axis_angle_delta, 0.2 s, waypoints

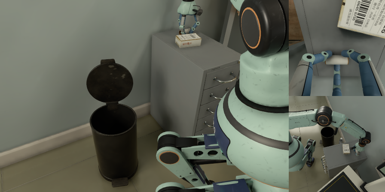R 77 -663 564, -4 3 -100, 100 1 -4, 31, tips 0 -23 146, 20 10 146, -21 13 147. Camera 226 451 1005, 4 -79 -61, -100 -5 0

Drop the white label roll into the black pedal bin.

position: 0.0 0.0 0.0; gripper: 1.3; thumb: 0.0 0.6 -0.2; index: -0.7 -0.2 -0.3; middle: 0.9 -0.6 -0.4
